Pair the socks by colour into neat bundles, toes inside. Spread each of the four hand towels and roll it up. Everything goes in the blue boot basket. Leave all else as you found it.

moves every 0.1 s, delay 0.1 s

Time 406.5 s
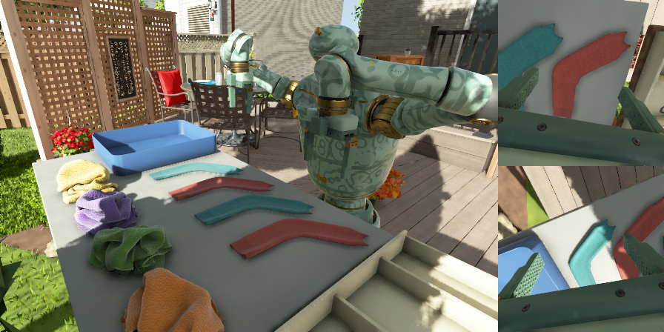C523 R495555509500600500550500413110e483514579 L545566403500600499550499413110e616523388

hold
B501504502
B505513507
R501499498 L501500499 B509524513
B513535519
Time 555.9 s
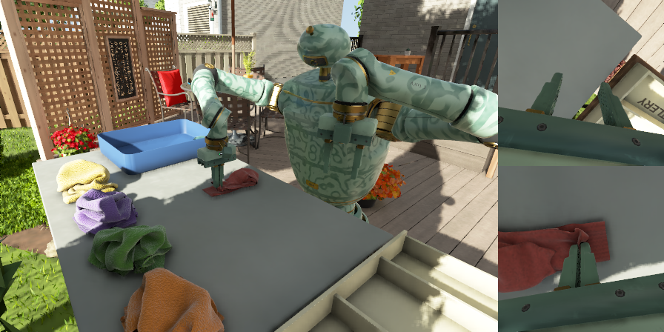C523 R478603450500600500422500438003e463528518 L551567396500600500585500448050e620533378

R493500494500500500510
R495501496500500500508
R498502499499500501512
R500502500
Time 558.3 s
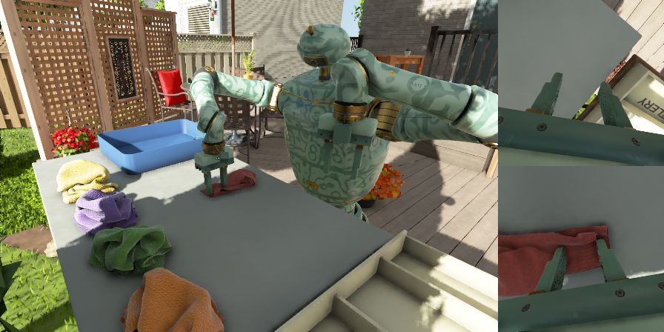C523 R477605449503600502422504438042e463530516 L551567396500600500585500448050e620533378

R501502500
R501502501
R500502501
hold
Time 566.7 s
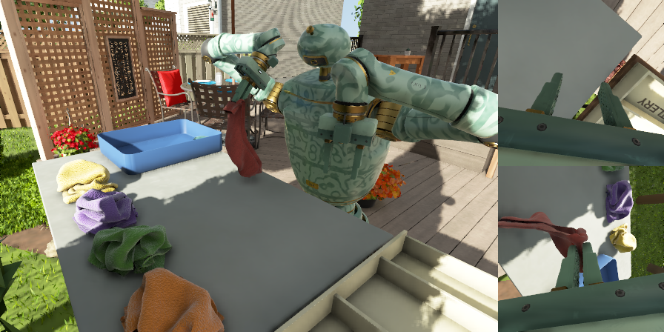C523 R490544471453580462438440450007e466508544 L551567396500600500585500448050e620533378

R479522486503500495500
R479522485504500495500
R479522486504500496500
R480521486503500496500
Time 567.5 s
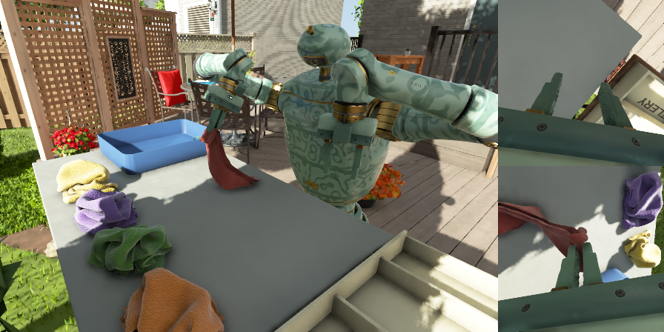C523 R472564459465589472430455444007e459522538 L551567396500600500585500448050e620533378

R482520488503499496500
R482520488503499496500
R483520488503500496500
R482521487504500496500
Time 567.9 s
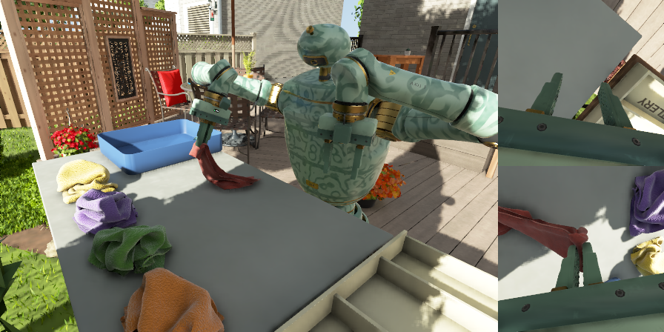C523 R464573453471593477428463442007e458528534 L551567396500600500585500448050e620533378

R481523486504500495500
R480525486505500493500
R480525486505500493500
R480525485505500494500
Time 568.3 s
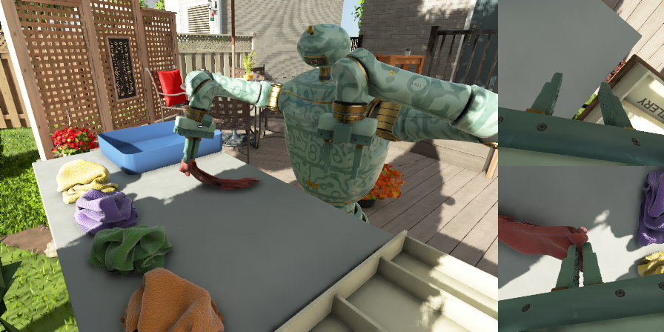C523 R455584446481597484425475439007e458534527 L551567396500600500585500448050e620533378

R480525485505500494500
R481524486505500493500
R486520489505500494500
R491515493504500495500
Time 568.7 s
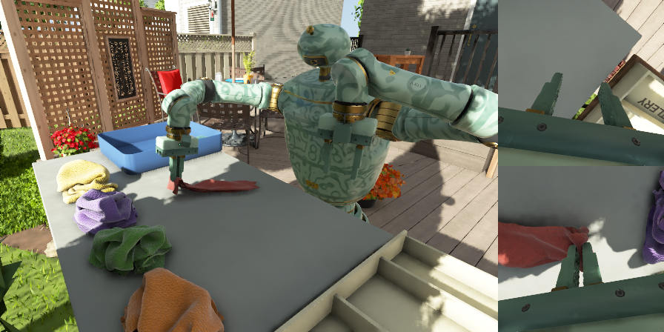C523 R447595440491599493423488438007e461540516 L551567396500600500585500448050e620533378

R494513495503500495500
R495512496503500495500
R499511499503500497500
R504510503502500498500
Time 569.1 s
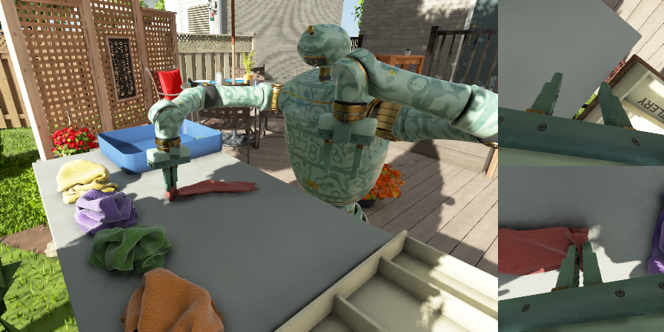C523 R445601438498600498422497437007e464544510 L551568396500600500585500448050e620533378

R506509505501500499500
R505508504501500499500
R503505502
R502501501
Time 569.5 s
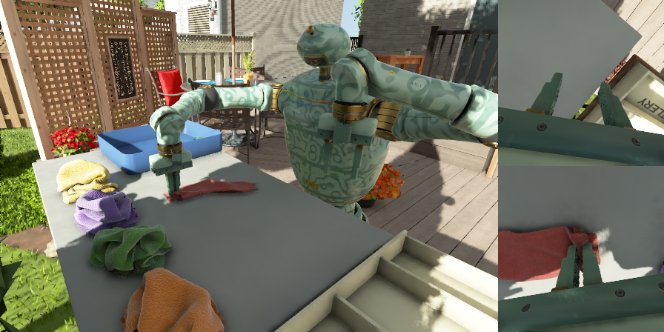C523 R446604440499600500422499437007e463545510 L551567396500600500585500448050e620533378

hold
hold
hold
R499501501502501498500
R499502501503501496503
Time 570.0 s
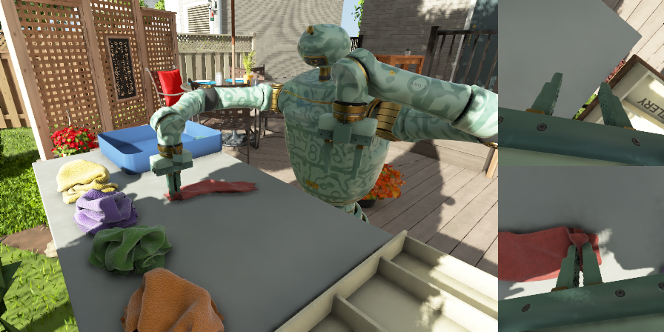C523 R446604440500600500422500437007e464545510 L551567396500600500585500448050e620533378

R498502499
R497500498500500499511
R497499498500500500500
R497499497500500501510
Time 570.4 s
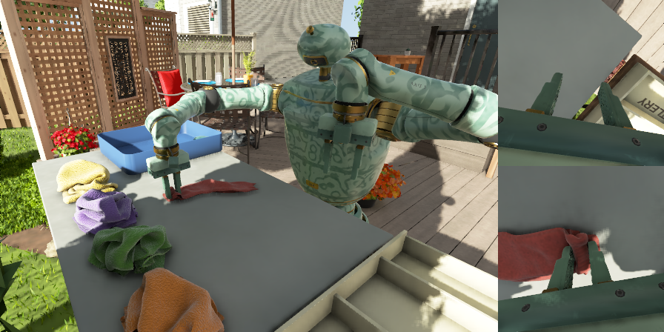C523 R445605439503600502422504438021e465546507 L551567396500600500585500448050e620533378

R497499497
R497500498500500500511
R497500498
R497497498
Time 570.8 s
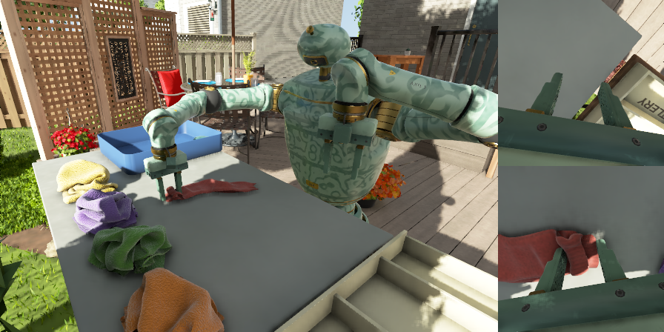C523 R444605438503600502422504438042e467546504 L551567396500600500585500448050e620533378

R498488499499500501500
R501479500499500502500
R502474501499500502500
R503475502498501502500
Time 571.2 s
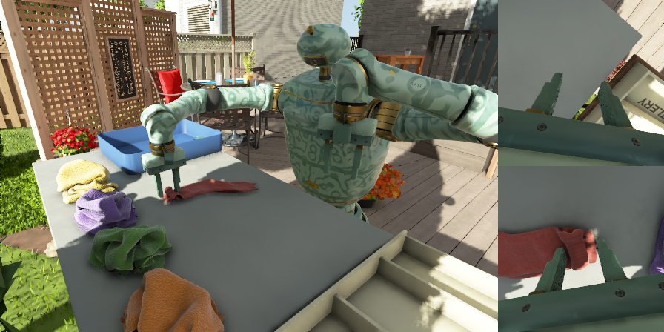C523 R443599437501600502422502438042e467542505 L551567396500600500585500448050e620533378

R514482506499505501500
R526489510500509500500e490495519
R532492511500511500500e490498519
R532493511500511500500e492499516
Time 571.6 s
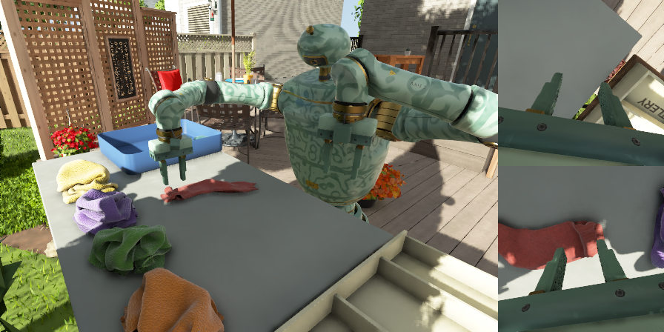C523 R451592440500600500416500445042e463538513 L551567396500600500585500448050e620533378

R532493512500512499500
R532492512500512499500
R532492511500511499500
R533493511500511499500
